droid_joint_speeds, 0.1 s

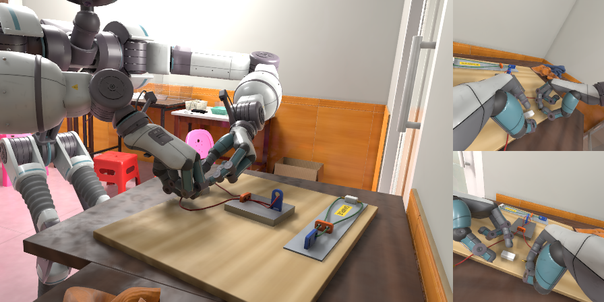R joints 113 54 -84 120 50 -57 73, 737 -94 801, 2 30 -95, 99 12 6, 0, tips 24 47 133, 28 66 135, 9 56 79. L joints 125 51 -107 113 69 -11 83, 721 -14 830, -18 -81 -55, -98 21 1, 15, tips 22 -33 153, 23 -83 155, 8 -54 93. Torso joints 271. Base. Camera 1256 -577 1078, -63 74 -24, 75 66 6

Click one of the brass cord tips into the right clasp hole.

[-0.05, 0.04, 0.03, -0.05, 0.14, 0.22, -0.08, 1.00, 0.000, 0.000, 0.000, 0.000, 0.000, 0.000, 0.000, 0.000, 0.000, -0.61, 0.06, 0.72, 0.20, -1.14, -0.63, 0.96, 0.87, 0.000, 0.000, 0.000, 0.000, 0.000, 0.000, 0.000, 0.000, 0.000, -0.001, 0.000, 0.000, 0.00]
